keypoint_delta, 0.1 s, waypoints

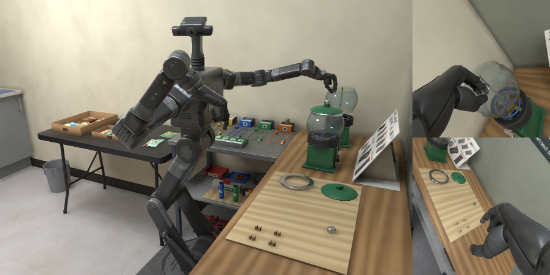R 17 314 987, 0 100 0, 99 0 11, 36, tips 15 12 125, 15 81 126, 6 44 74, -10 41 66, -21 39 60. L 702 395 1852, 36 92 14, -86 39 -34, 0, tips 16 -40 124, 24 -53 126, 6 -53 125, -10 -43 56, -22 -42 51. Base. Camera 718, -1 33 94, 100 2 0

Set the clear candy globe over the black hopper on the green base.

R500500501496500498505500499t501499500m500500500r500500500l500500500 L499508500501499501501499501t509464480i495521488m498522484r500501501l500500500 B500499500
